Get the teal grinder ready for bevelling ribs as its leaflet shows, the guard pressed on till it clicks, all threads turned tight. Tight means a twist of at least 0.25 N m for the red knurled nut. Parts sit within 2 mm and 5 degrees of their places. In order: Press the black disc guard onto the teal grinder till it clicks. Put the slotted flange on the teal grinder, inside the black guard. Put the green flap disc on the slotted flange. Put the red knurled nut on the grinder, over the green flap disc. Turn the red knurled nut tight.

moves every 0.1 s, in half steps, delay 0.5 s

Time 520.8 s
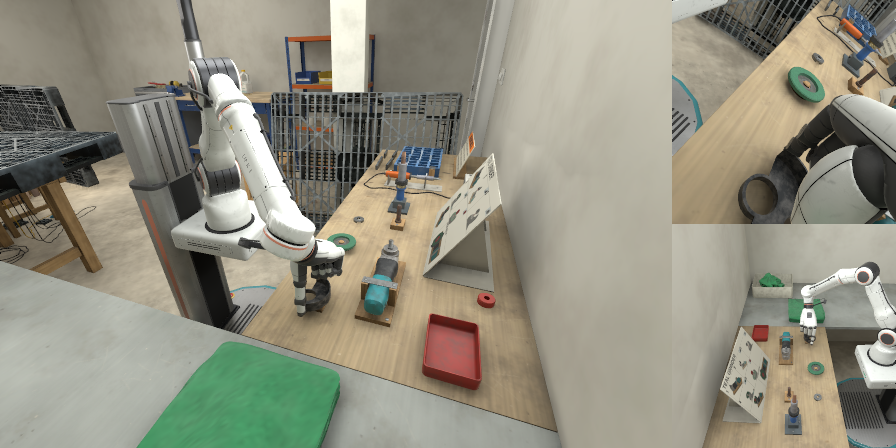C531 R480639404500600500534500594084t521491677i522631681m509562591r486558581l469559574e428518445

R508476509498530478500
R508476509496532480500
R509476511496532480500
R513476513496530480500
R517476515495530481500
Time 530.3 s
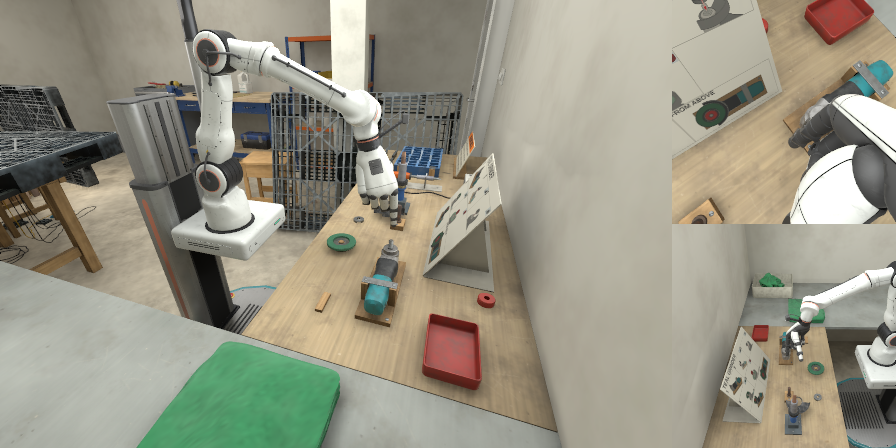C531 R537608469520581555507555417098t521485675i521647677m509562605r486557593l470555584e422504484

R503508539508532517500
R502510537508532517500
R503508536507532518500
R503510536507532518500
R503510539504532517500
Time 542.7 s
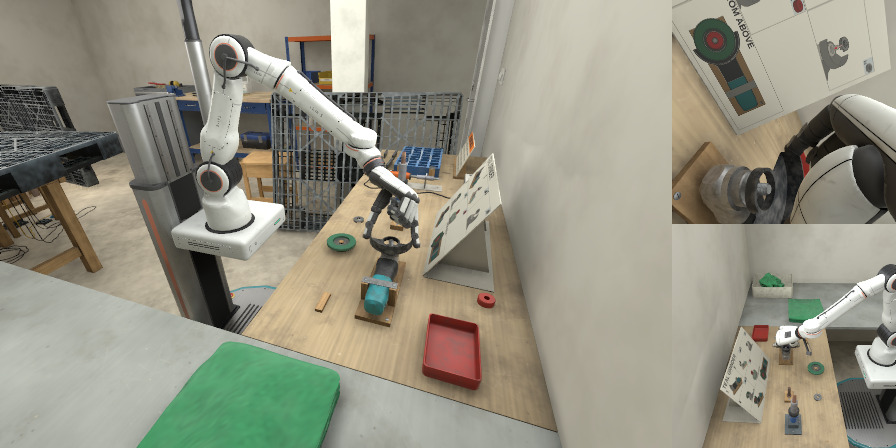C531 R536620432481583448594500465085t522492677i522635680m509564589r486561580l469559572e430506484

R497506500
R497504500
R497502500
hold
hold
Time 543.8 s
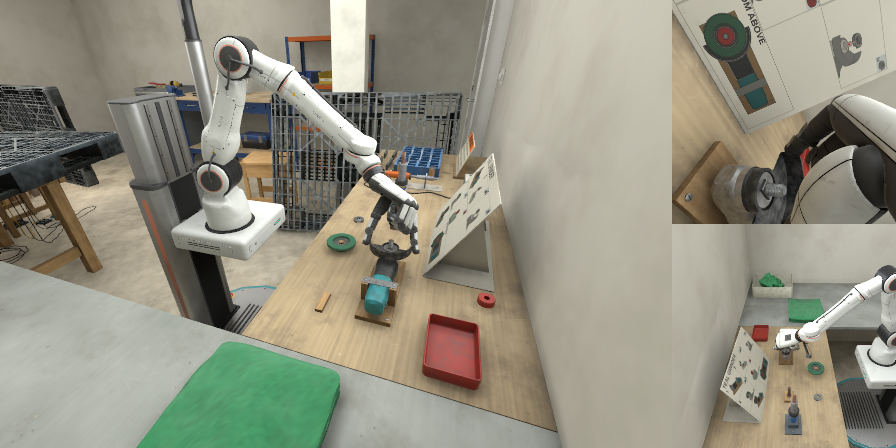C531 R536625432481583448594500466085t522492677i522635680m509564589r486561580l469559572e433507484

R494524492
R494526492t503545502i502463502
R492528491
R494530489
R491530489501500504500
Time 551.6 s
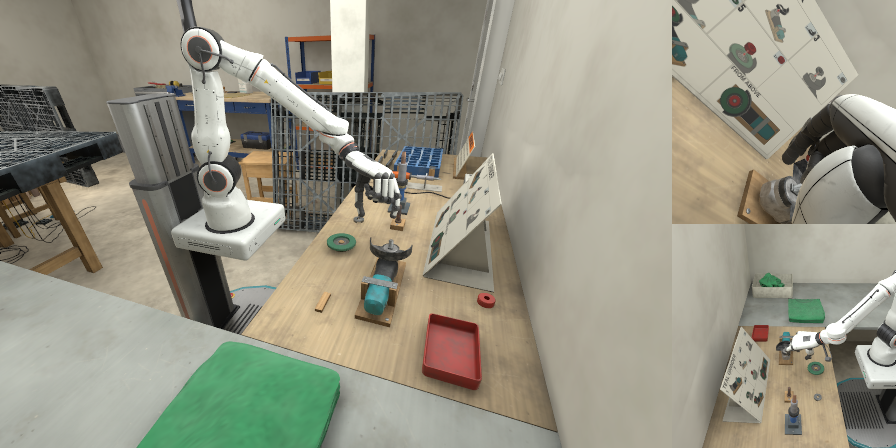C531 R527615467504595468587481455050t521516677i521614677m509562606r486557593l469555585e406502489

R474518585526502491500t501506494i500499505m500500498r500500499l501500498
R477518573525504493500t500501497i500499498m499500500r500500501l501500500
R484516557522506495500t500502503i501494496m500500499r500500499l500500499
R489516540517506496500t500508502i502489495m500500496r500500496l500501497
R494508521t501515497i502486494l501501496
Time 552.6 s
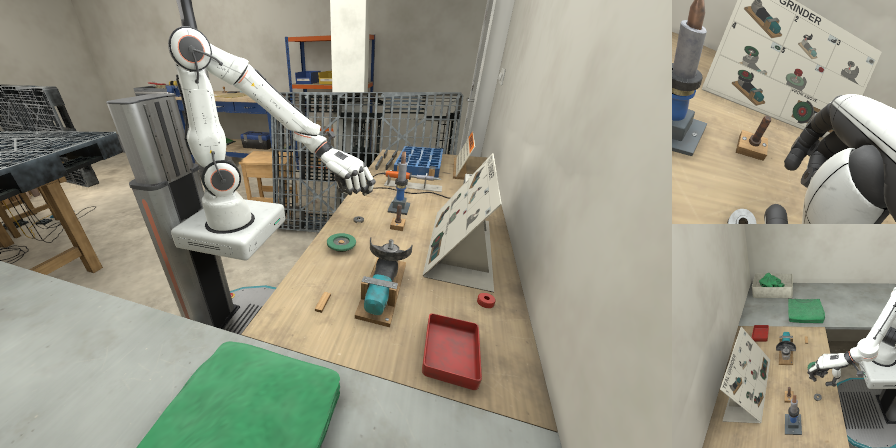C531 R516623512524597504579482442019t523538659i524594658m509562602r486557591l470556582e400501488

R503508497503500503500l500500501
R509522498501498507500
R510538497497498513500
R510554497495498517500
R509564498497498518500
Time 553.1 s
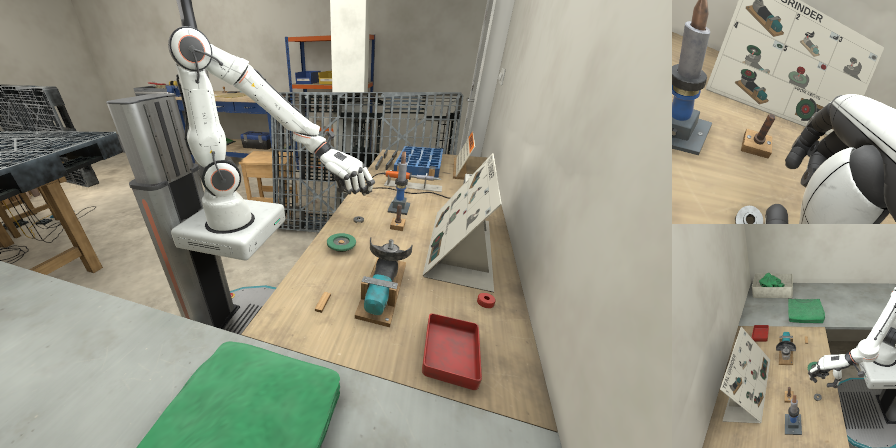C531 R516622512524597504580483442029t523531657i523602658m509561605r486557592l470555584e400501488

R507570499497498518500
R504564499495498517500
R503554497496498514500
R502540499498500507500
R500524500500500503500
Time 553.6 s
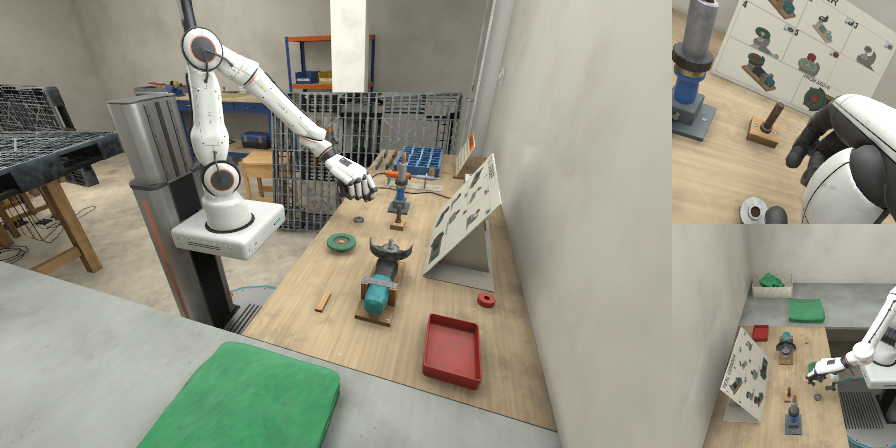C531 R518635511511599503582493443030t523530657i523602658m509562605r486557594l470555585e413502493

R499514498
hold
hold
hold
hold
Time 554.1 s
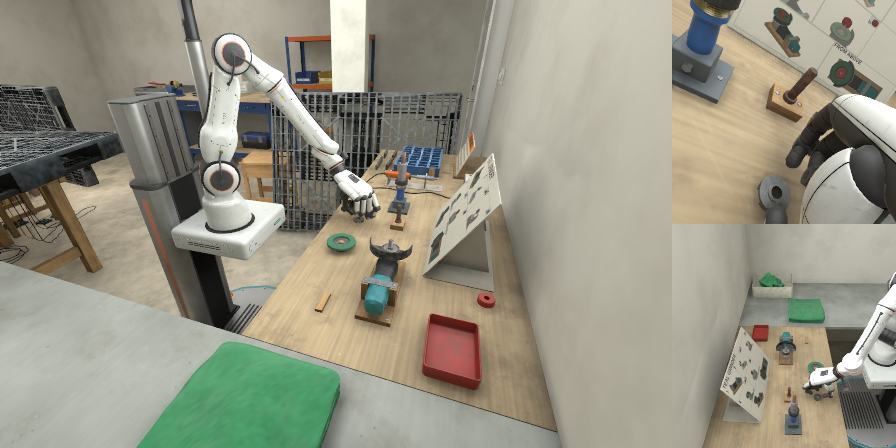C531 R519648512500600500583500444030t523530657i523602658m509562605r486557594l470555585e426506499

hold
R497498500499500498500
R496500501497500497500
R494504499
R496508498
R499508498
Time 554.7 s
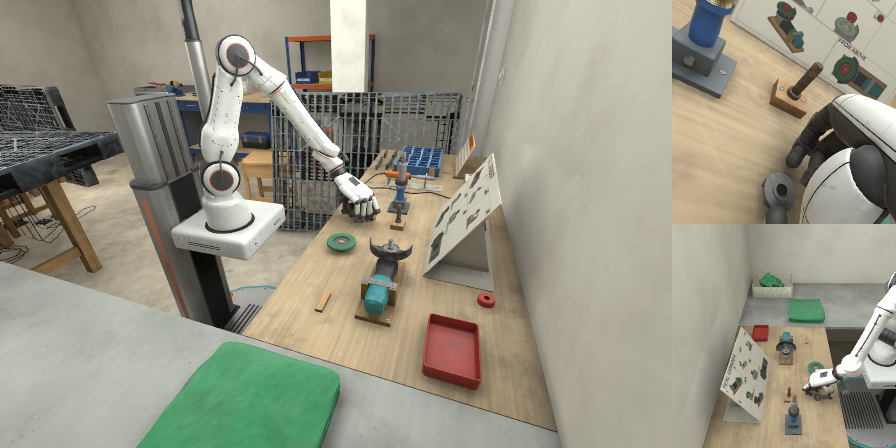C531 R519649511500600501583500444030t523530657i523602658m509562605r486557594l470555585e427506499

R500508497
R500508497
R499498498
hold
hold
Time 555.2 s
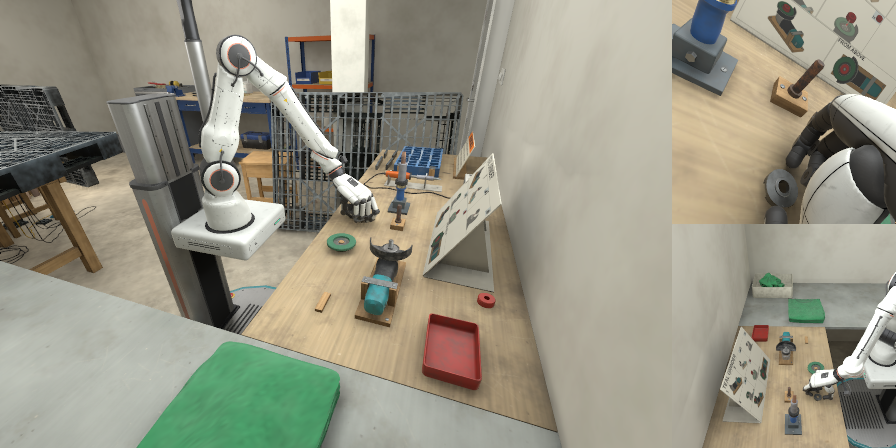C531 R518651512501600499583498444030t523530657i523602658m509562605r486557594l470555585e428506500

hold
hold
hold
Rt501503498i501497498
Rt501505498i501495498
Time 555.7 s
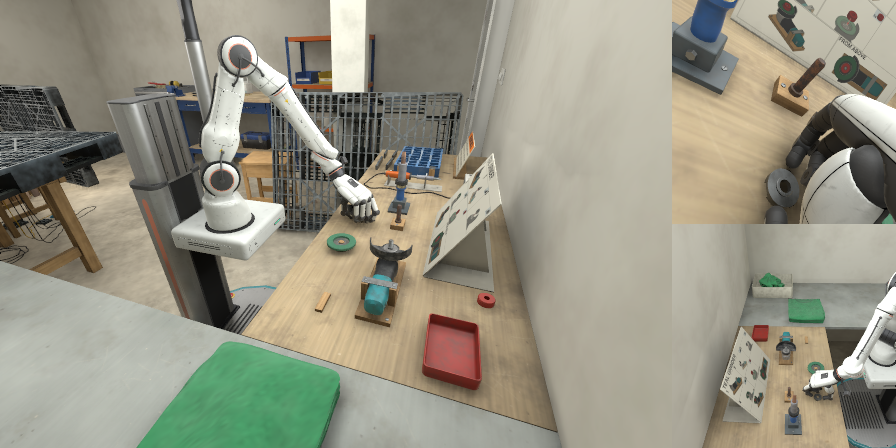C531 R518651511502600499583498444030t523531656i523602658m509562605r486557594l470555585e428506500

hold
Ri500495500
Rt500504500i500495500
Rt500505500i500495500
Ri501495500
Rt500500499i500499499
Rt500502498i500497498m500500498r499500498l501500498
Rt501504498i501495498m500499495r500500496l501501496
Rr500500496
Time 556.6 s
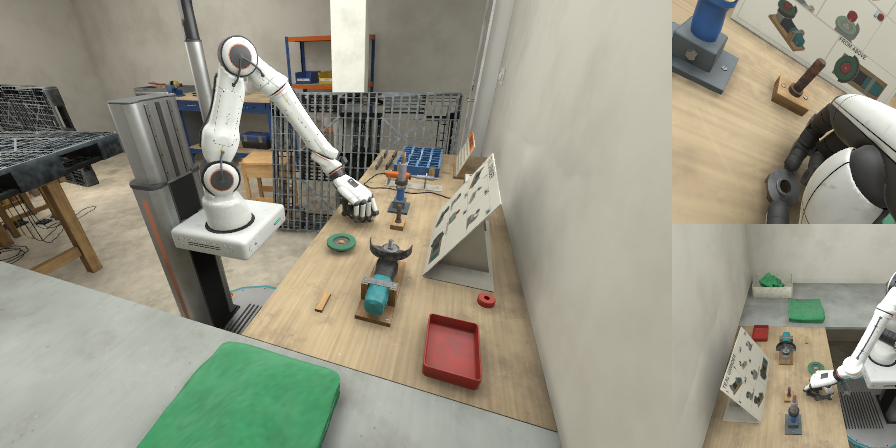C531 R518651511501600499583498444020t524537655i524594656m509562605r486557594l470555585e428506500

Rt501506499i501494499m500500495r500500496l501501496
Rm500500495r500500496l501501496
R499496498m500500496r500501496
R499492498m500500496r500501496l500501497
R499484498t500506498m500500496r499501496l500501497
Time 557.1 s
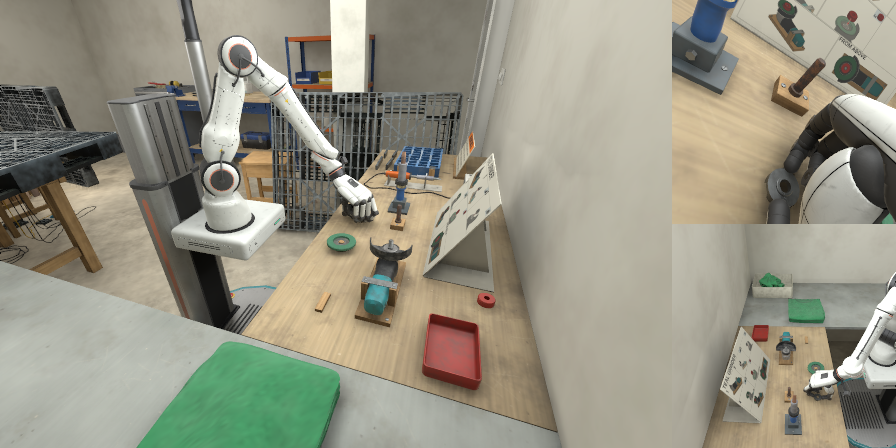C531 R518651511501600499583498444018t524537654i524593656m509561601r486557590l470556581e428506500

R500478500m500500496r499501496l500501497
R500472500i501494497m500501497l500501497
R497468497m500502498r500502498
R501458486500502500500
R504454473500506500500m500502498r500502498l500501499
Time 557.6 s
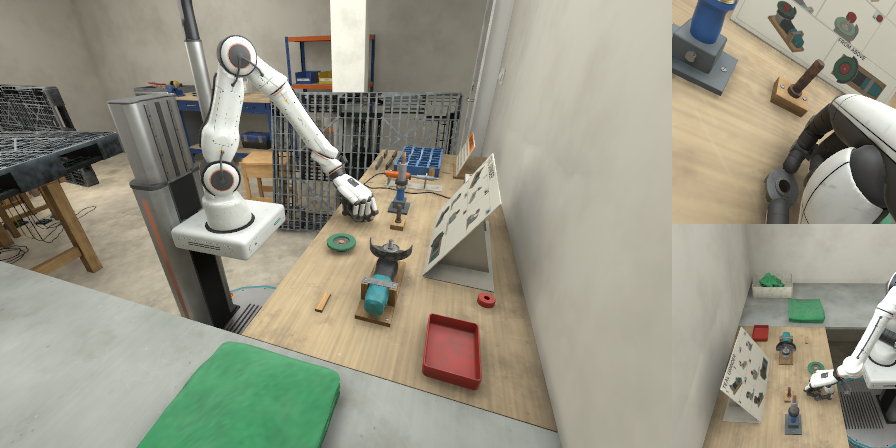C531 R518649511501600499583498444018t524537655i524593657m509561594r486558584l470558576e427506499

R510446456500508500500
R512440439498508501500
R515440423498510501500
R517448416500510500500
R519454412500510500500
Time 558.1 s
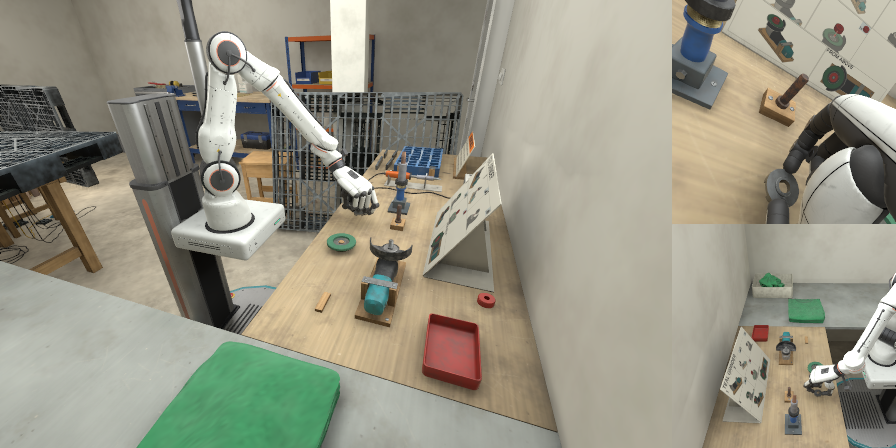C531 R519640509502600499582498443019t524537655i524593657m509564590r486560580l469559573e420504496

R520458407499508498500
R521464406499508498500
R520468404497510500500
R518474405497510500500
R519478402497510500500
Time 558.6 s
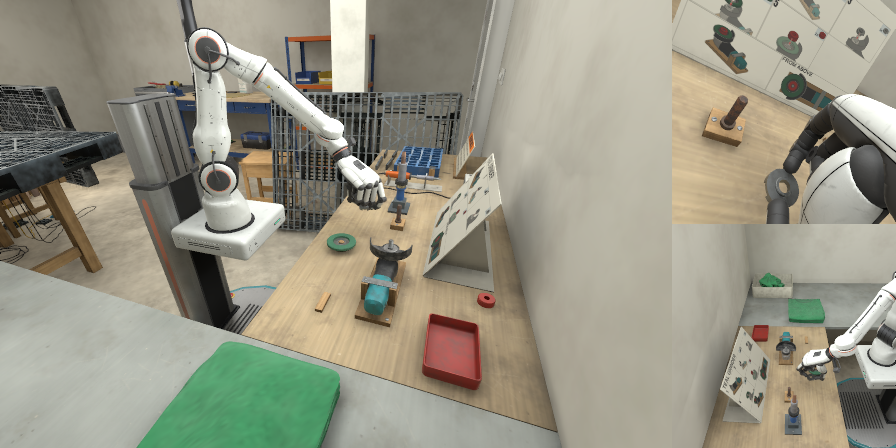C531 R524625486501600500576499435020t524537655i524593657m509564589r486560579l469560572e411502490

R520484401499510498500
R520488404499510498500
R520496401497510500500
R520502407496510498500
R515510423496510498500
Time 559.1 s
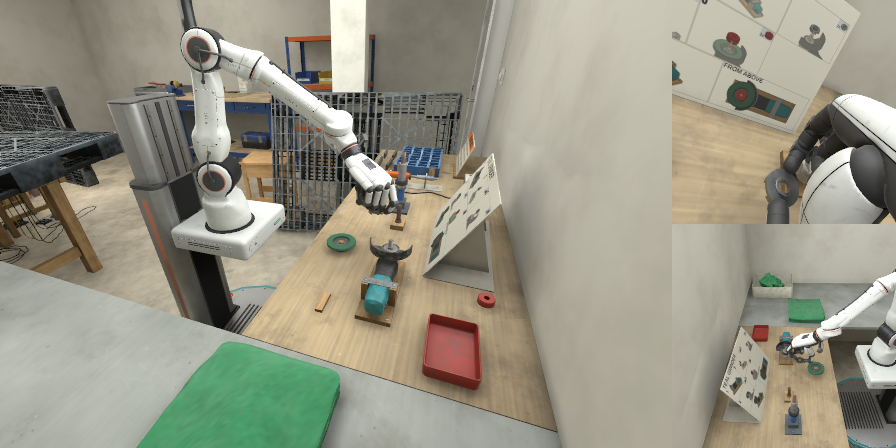C531 R528618463500600500571499430020t524537655i524593657m509564589r486560579l469560572e411502488

R512514439496510498500
R509518460497510500500
R504518479
R501510492499504498500
hold
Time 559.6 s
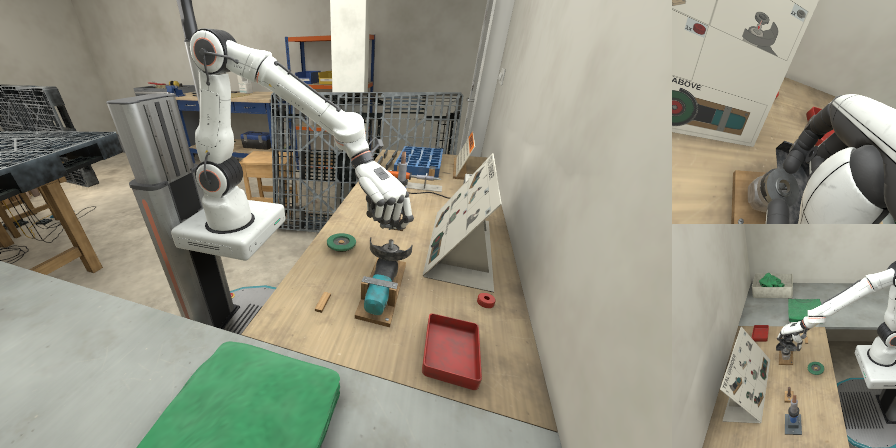C531 R533617438501600500565499424020t524537655i524593657m509564589r486560579l469560572e420503483

R498498501
hold
R498500501
R498504501501500502500
R497506500503498503500
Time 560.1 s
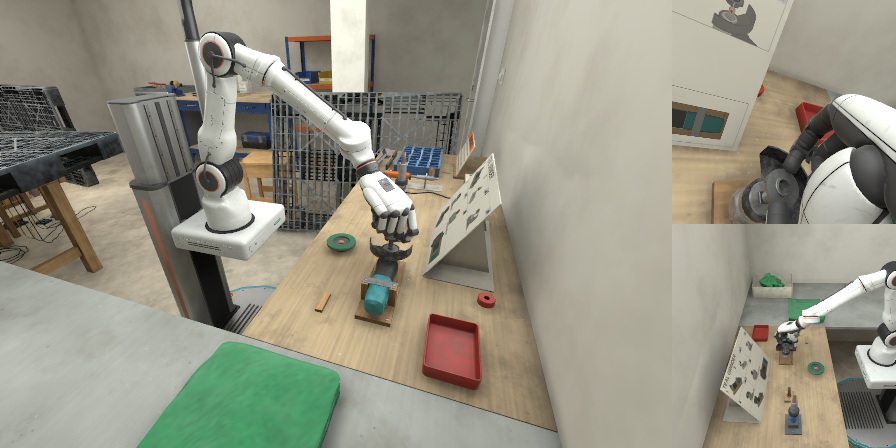C531 R535621432501600499561499421020t524537655i524593657m509564589r486560579l469560572e424505481

R499508498503500503500
R497508500
R497508500
R497508500
R497508500497500497500
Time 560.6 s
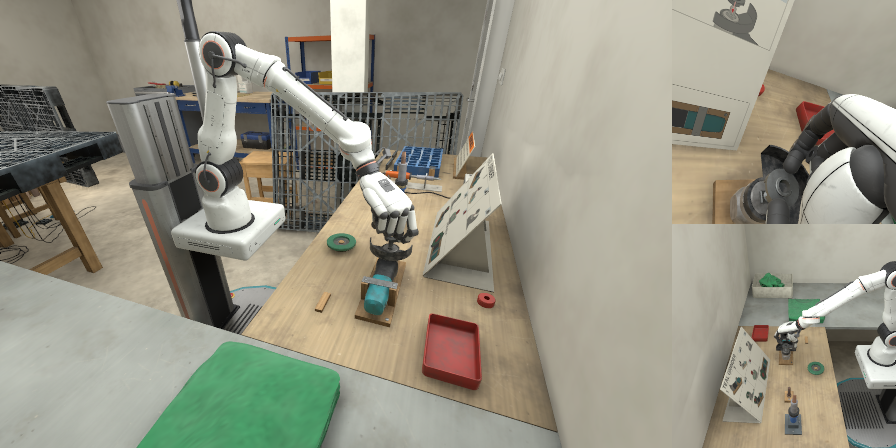C531 R535622432499600500561500421020t524537655i524593657m509564589r486560579l469560572e425505481

R497508500496500495500
R496508501493500495500
R497510503492500493500
R497508503492500493500
R497508503493500495500
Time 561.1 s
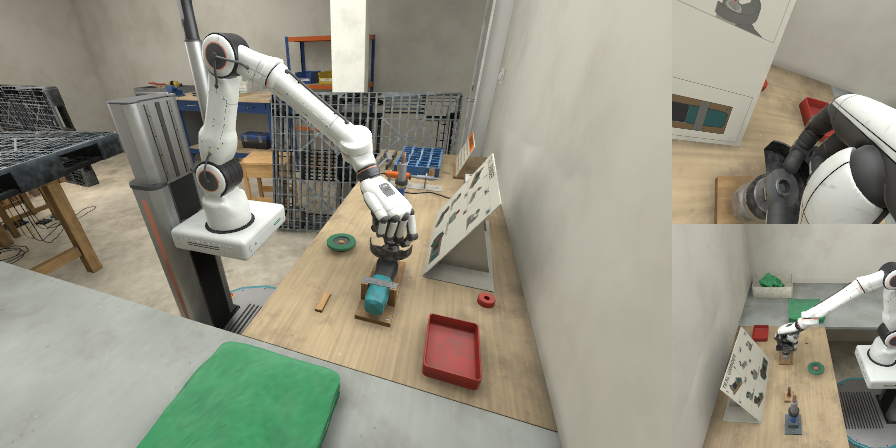C531 R535625432500600500561500421020t524537655i524593656m509564589r486560579l469560572e426505481

R498508501495500497500
R498510501
R499498498
R497496500
hold
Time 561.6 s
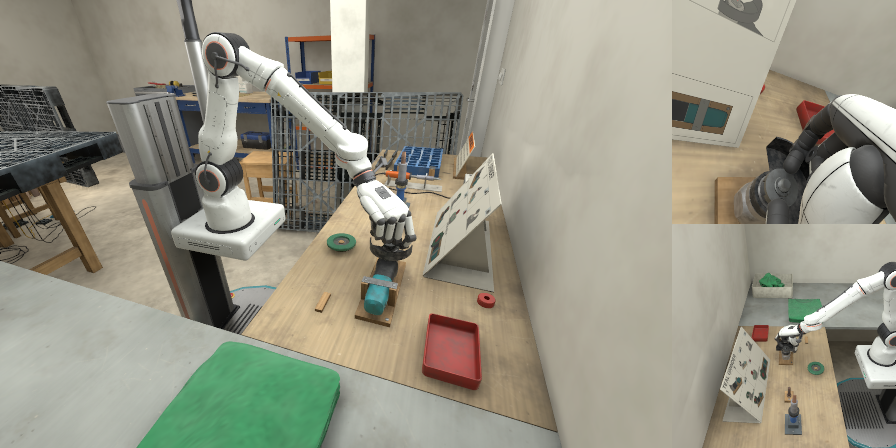C531 R535627432505600493561492421019t524538654i525592656m509564589r486560579l469560572e426505481

R498500501
hold
hold
hold
hold
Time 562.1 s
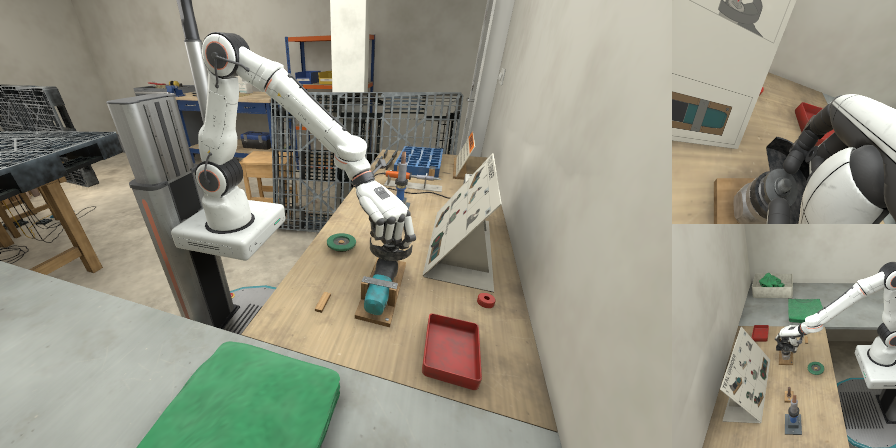C531 R535627432505600492561491421019t523538654i524592656m509564589r486560579l469560572e426505482

R498502501
hold
hold
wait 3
R499502498500492500500
R500502500499484498500
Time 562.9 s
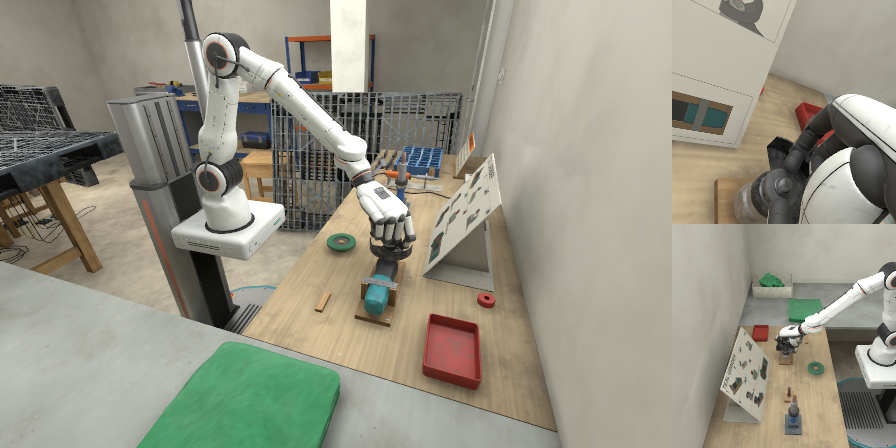C531 R535628432505600492561491421019t523538654i524593656m509564589r486560579l469560572e427505481

R498502501499482498500
R500500500500484500500
R499498498502496499500
R497498500502510499500
R497500500500518500500
R498500501500520500500
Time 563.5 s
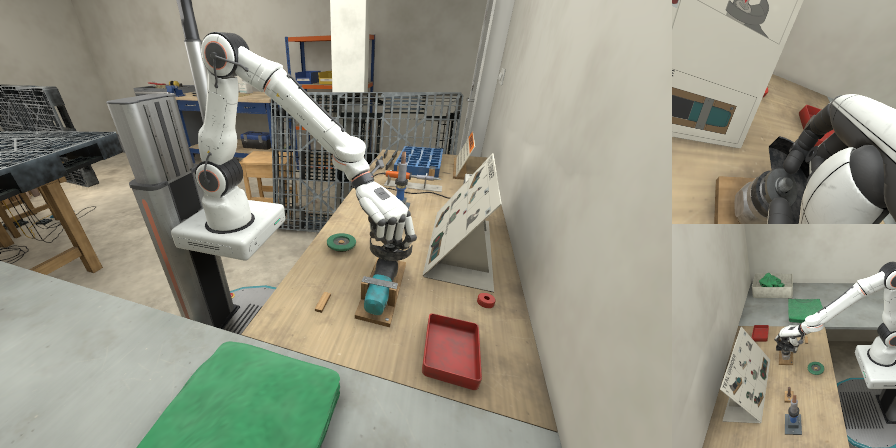C531 R535628432506600492567490426018t523538654i524593656m509564589r486560579l469560572e425505481

R498498501500520500500
R497498500500518500500
R497500500498518501500
R496500501498518501500
R498500501500512500500
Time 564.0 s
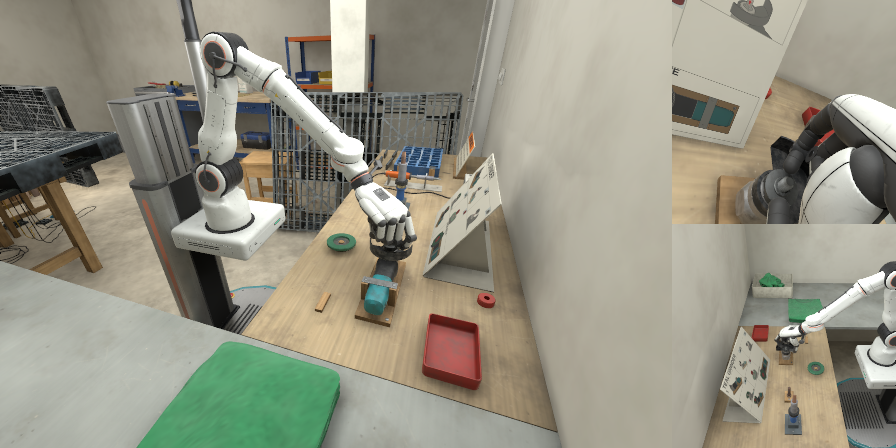C531 R535628432506600493563491423018t523538654i525592656m509564589r486560579l469560572e426505481

Rt503505499r499501500
hold
hold
hold
R499498498t501502499i500497499
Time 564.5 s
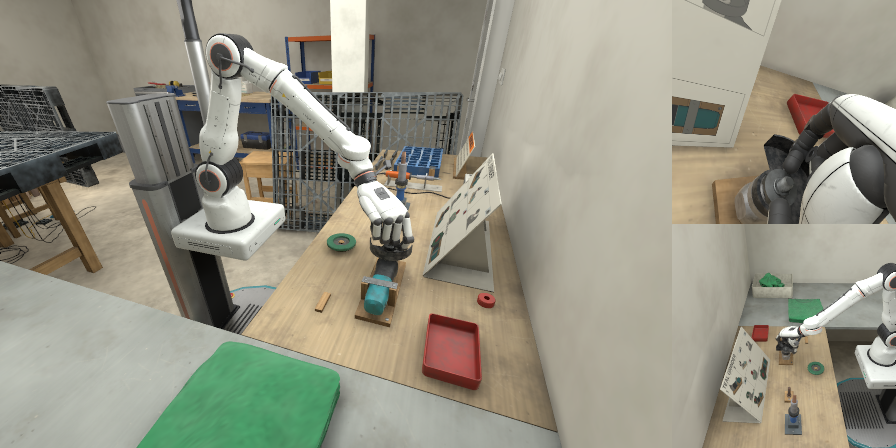C531 R534628432504600492550491414019t523538654i525593656m509564589r486560579l469560572e429506482

R499496498t499500500i500499500
R500492500t500499500i500501500
R498486501t500498500i500502500
R497478500t500497500i500504500
R497472500t500499500i500504500m500498507r501497504l501497504
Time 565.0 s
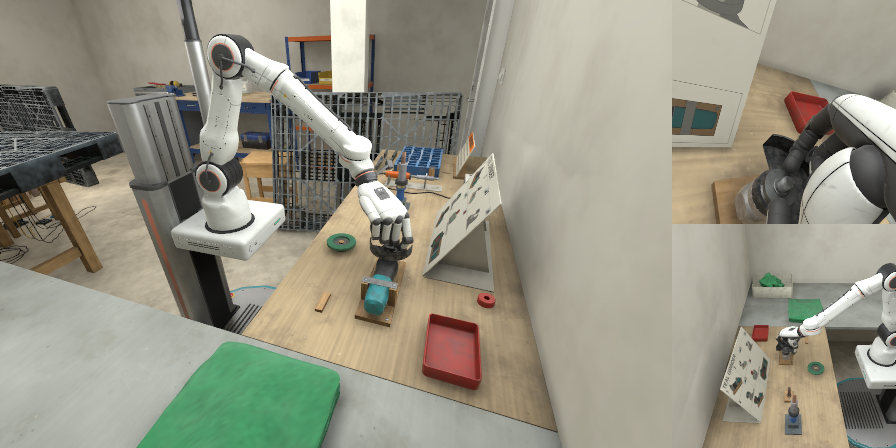C531 R534628432504600492549491414019t524538655i524593656m509564589r485561580l469560572e429506482

R499466498m500497511r501496506l500498504
R499464498i499501500m500498511r500500507l500499506
R497474500m500500508r500499505l501499503
Rm500501505r500500503l502497505
Rm500500503r500500503l501498504
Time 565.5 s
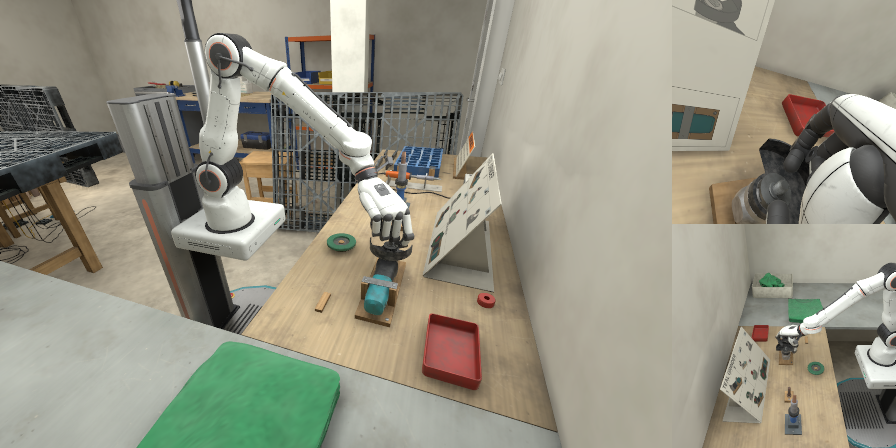C531 R534624432504600492549491413023t523535655i524596656m509563591r486560581l469559573e427505482

Rm500500502r500500503l501499504
Rt500498500i500503500r500500503
R492496506499504496500t498492507i498508507r500500503l500500502
R484492513498508488500t496489515i498513517r500499502
R473490524499512483500t498486519i498514519
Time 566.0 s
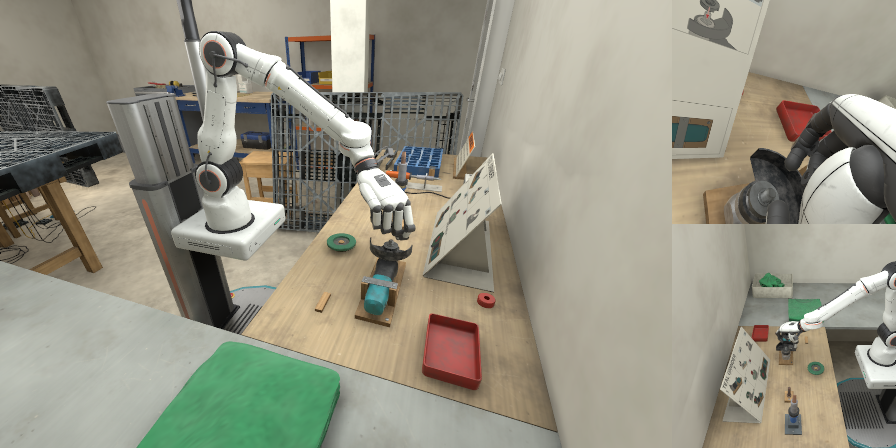C531 R534619432504600492549491413022t524536655i524597656m509562604r486558589l470555581e424505483

R464490535499516480500t502485513i500510511
R451492547502518477500t501485506i500515504
R440494556504518476500t500482502i500517501
R432500565505516478500t500485500i500515500
R430506569506514482500t500490500i500508500
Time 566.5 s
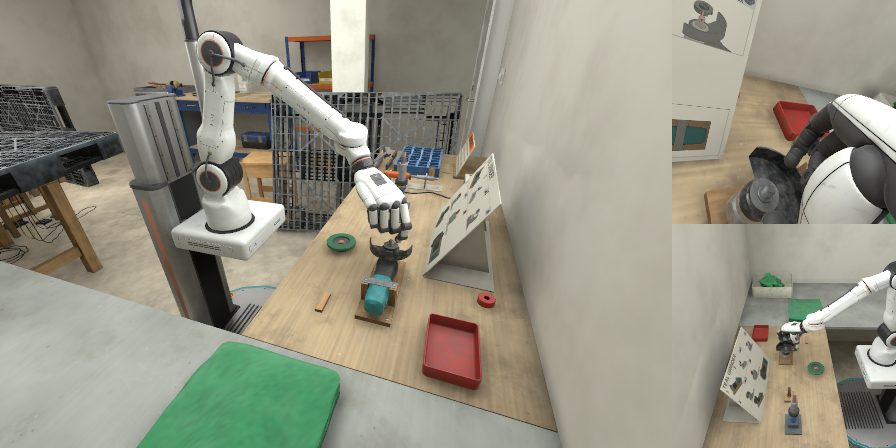C531 R532618435511599491544487411042t520523670i521613674m509562605r486557593l469555584e420503485

R430514572508512488500
R433518570510510497500t499499500
R441520561511510507500
R450522553511512514500
R466518538510512515500
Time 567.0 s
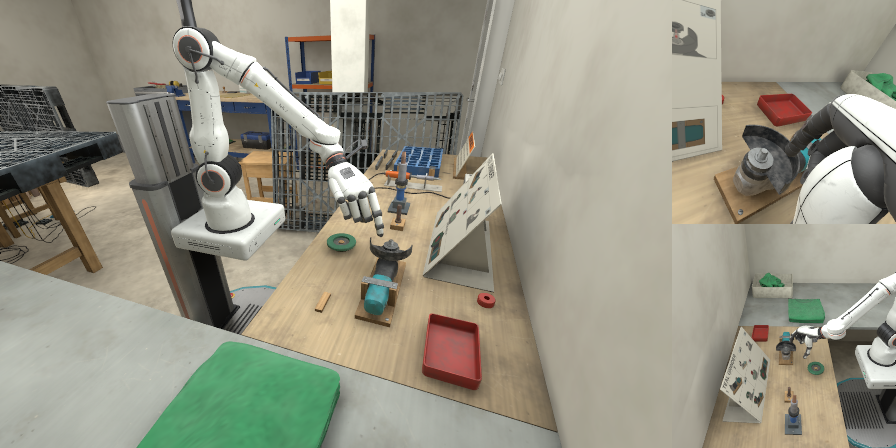C531 R517617451531594489525481405078t522499677i521634678m509562605r486557593l469555584e402501488

R482514522509508514500
R492508509508504509500
hold
hold
hold
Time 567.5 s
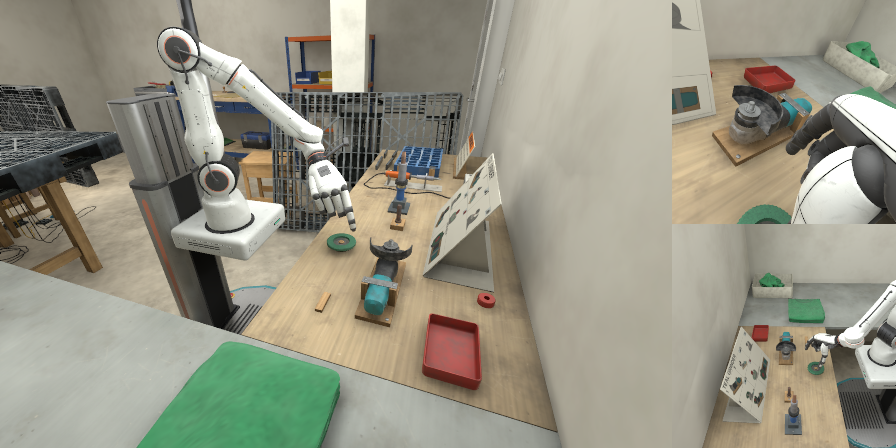C531 R503622467528596493515488402079t521498677i521635678m509562605r486557593l469555584e396502487

R503512500503500507500
R506528501504500515500
R507552499503500523500
R506570498504500527500
R506570498505500525500
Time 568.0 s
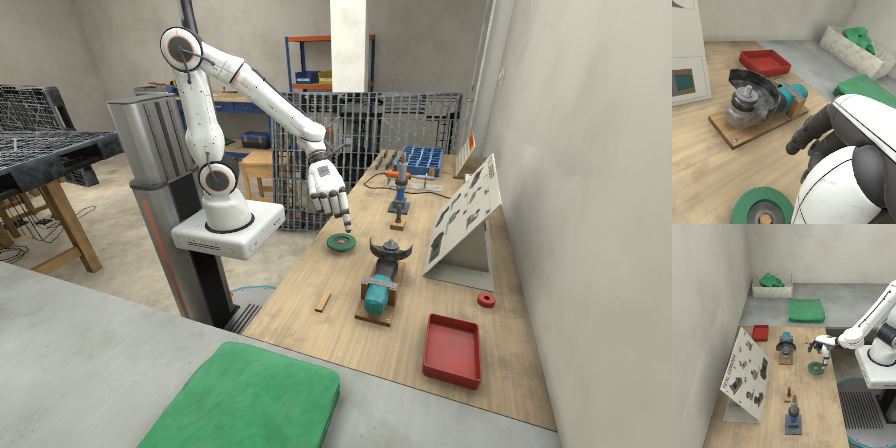C531 R502623468524597495513492401079t521498677i521635678m509562605r486557593l469555584e397501487

R504560499502500519500
R501540502502500509500
R497526500
hold
R499502498
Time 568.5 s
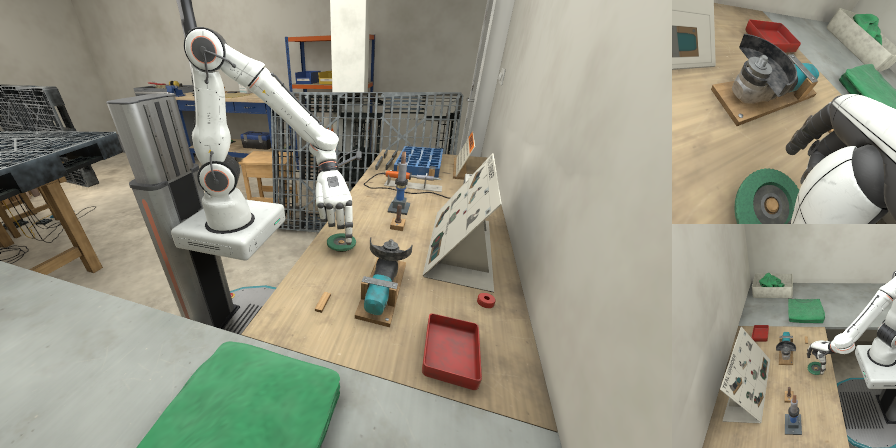C531 R503637468504600499514499401079t521498677i521635678m509562605r486557593l469555584e416503490

hold
hold
Rt500503500i500498500
Rt500505500i500495500
Rt500505500
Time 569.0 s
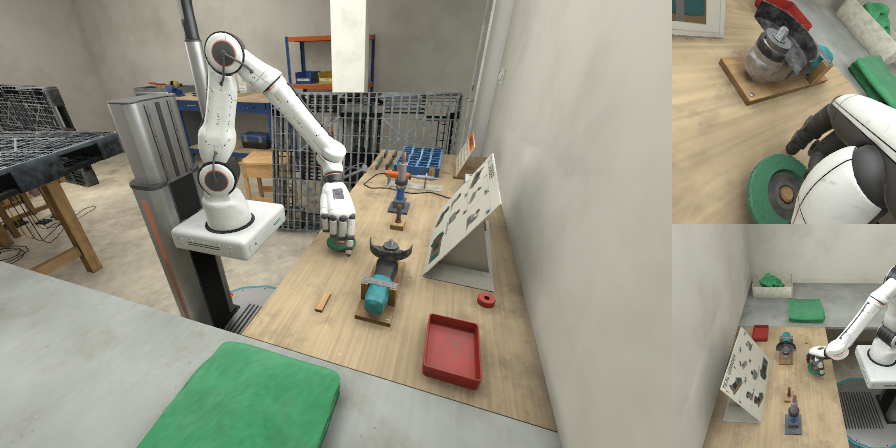C531 R503644468500600500514500401079t521498677i521635678m509562605r486557593l469555584e423504491

Rt500505500i500496500
Rt499505500i500496500
Rt499505500i500495500
Rt500505500i500496500
Rt500504500i500495500
Rt500504500i500495500
Rt500504500i500495500
Rt500503500i500497500
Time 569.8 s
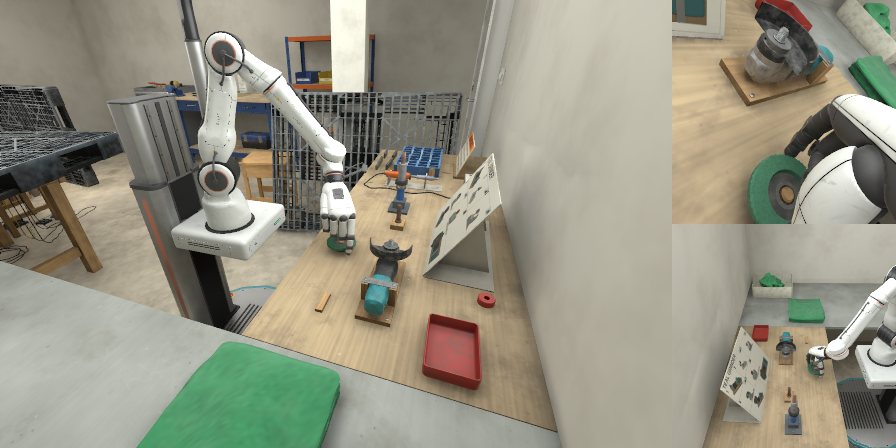C531 R503644468500600500514500401066t521507677i521627678m509562605r486557593l469555584e423504491

Rt501510500i501491500m500500497r500501497l501501497
Rt501516500i501484500m500499495r500500496l501501496
Rt501518499i501482499r500500496
Rt500519499i501481499m500500495r500500496l501501496
Rm500500495r500500496
Rm500500496r499501496l501501497
R497496500t501519499m500500496r499501496l500501497
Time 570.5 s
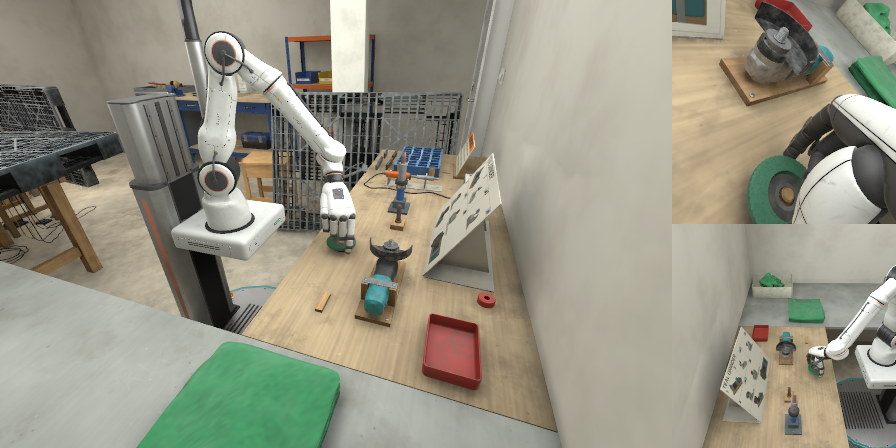C531 R503644468500600500514500401058t522512677i521622678m509562602r486557591l470556582e423504491

R497492500m500500496r500501496l500501497
R499484498m500500496r500501496l500501497
R499474498500498500500m500501497l500501497
R500460497500492500500m500502498r499502498
R502446496500484500500
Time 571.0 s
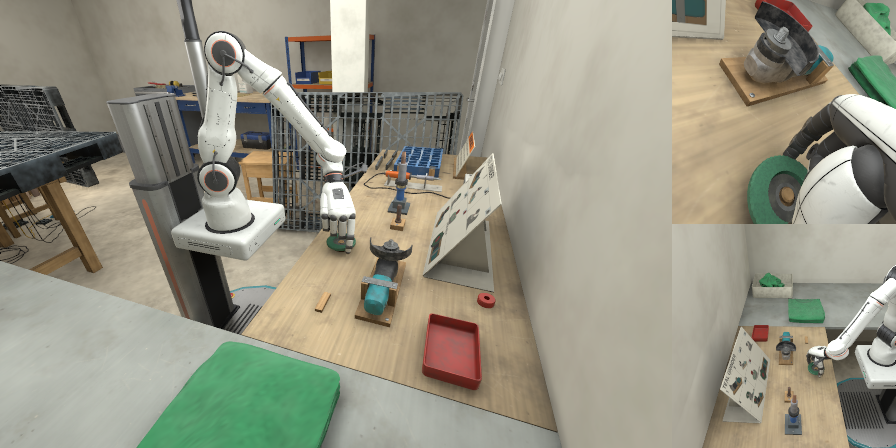C531 R503644468500600500514500401057t521512677i521621678m509561596r486558585l470557577e423504491

R510432490500478500500m500502498r499502499
R516422482500472500500
R527422473500468500500
R534428465500466500500
R541442459499464498500
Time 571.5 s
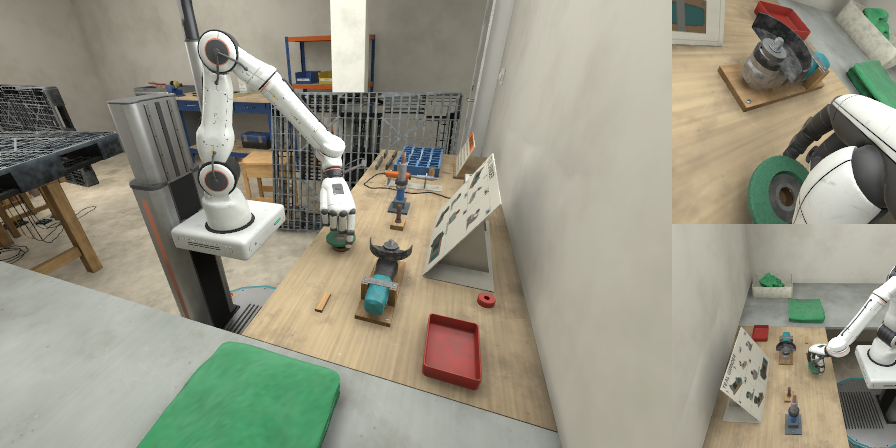C531 R503637468500600500518500402058t521512677i521621678m509563590r486559580l469559573e415502490

R548452454499464498500
R551466451499466498500
R552476450499466498500
R551486448499466498500
R551492448500466497500
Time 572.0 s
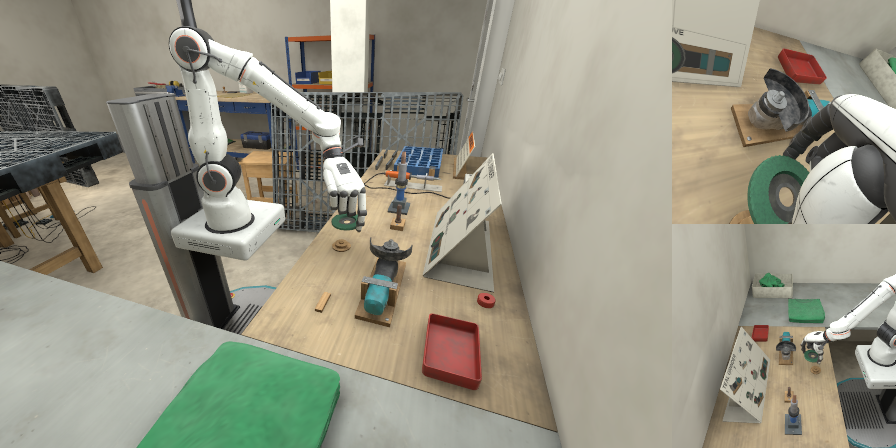C531 R510618462499600500545501411059t521512677i521621678m509564589r485561580l469559572e401501488

R545502454500468497500
R540508457500470497500
R532514466499474496500
R527516473499476496500
R519518479499476498500
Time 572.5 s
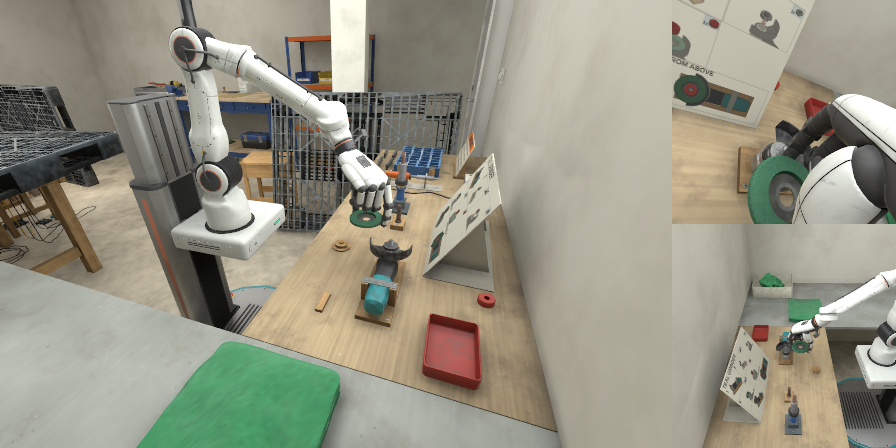C531 R523611448498600500572501431059t521512677i521621678m509564589r485561580l469559572e407502487

R515520483499480498500
R510518490500484497500
R505514493502486499500
R502510496502490499500
R500506497
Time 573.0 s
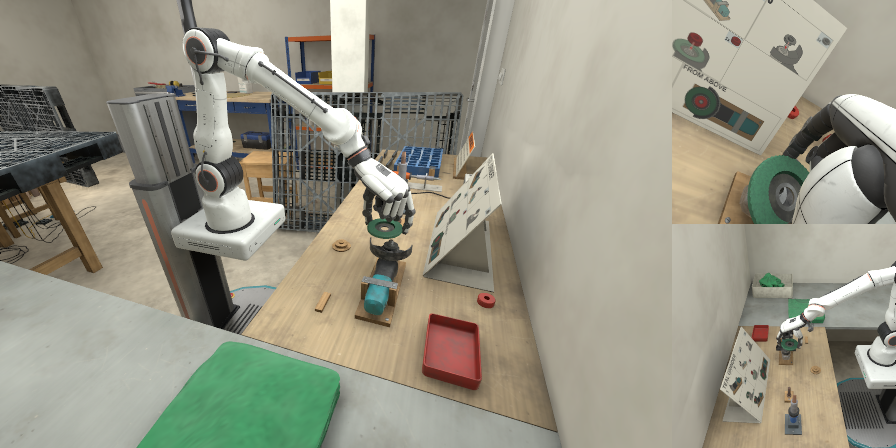C531 R533614438499600500588501453059t521512677i521621678m509565589r485561580l469559572e417503482

R500502500499498498500
R498498501
hold
hold
R497504505496500498500
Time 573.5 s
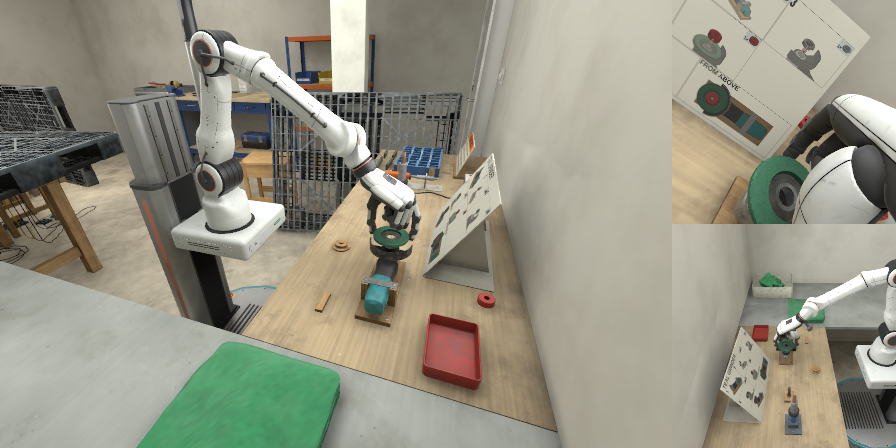C531 R536618436500600500594500465059t521512677i521621678m509565589r485561580l469559572e420504480

R496510508492500496500
R496514508490500498500
R496514508490500498500
R496514508
R495512504
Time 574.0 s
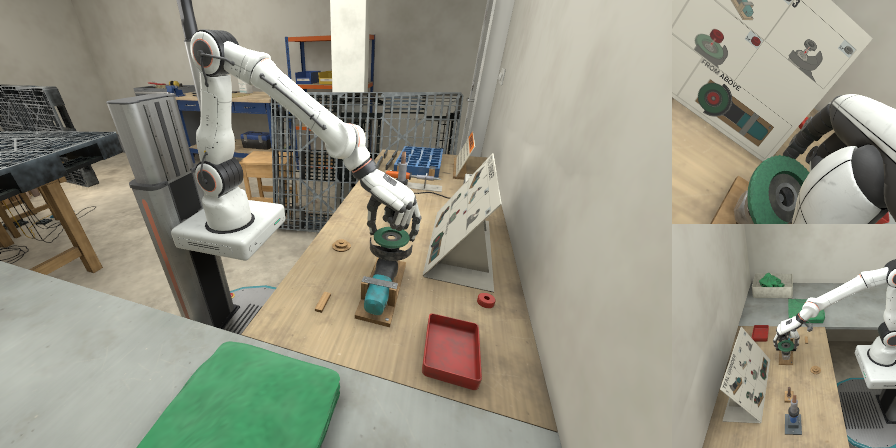C531 R536618436500600499594500465059t521512677i521621678m509565589r485561580l469559572e420504480

R497510500
R499508498
R501504494
R502504490
R501502494
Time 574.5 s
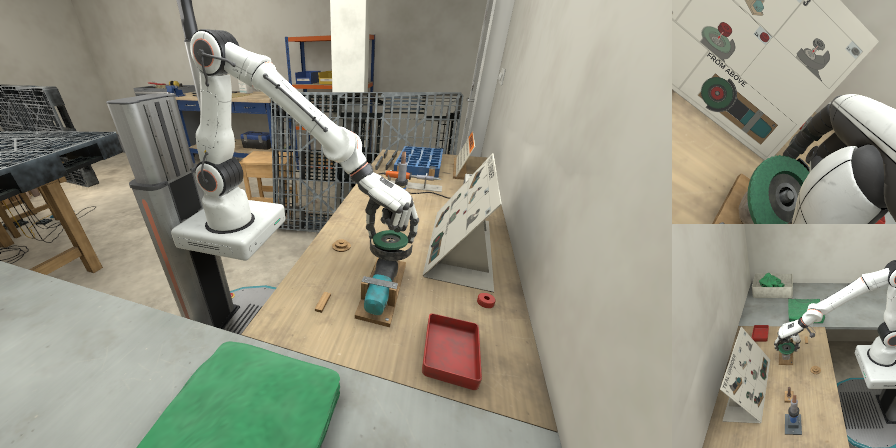C531 R535622438502600492594495466059t521513677i521621678m509565589r485561580l469559572e420504481

R498500501
R497500503
hold
hold
Rt501509500i501491500
